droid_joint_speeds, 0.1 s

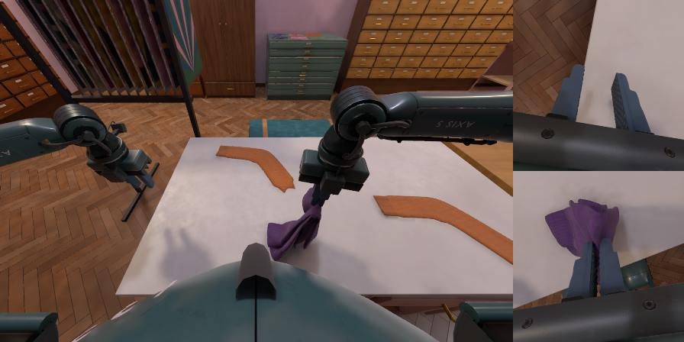R joints 104 45 -97 127 -80 86 -85, 341 -141 972, 0 1 -100, -24 -97 -1, 5. L joints 96 72 -99 116 -96 79 -136, 431 322 925, 17 -1 -99, -1 -100 1, 30. Torso joints 366. Base. Head 0 45. Camera 110 0 1296, 71 0 -71, 0 -100 0

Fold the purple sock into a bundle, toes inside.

[-0.23, 0.65, -0.20, 0.38, -0.41, -0.10, -0.25, 1.00, 0.00, 0.00, 0.00, 0.00, 0.00, 0.00, 0.00, 0.73, 0.000, 0.000, 0.000, 0.00, 0.00, 0.00]
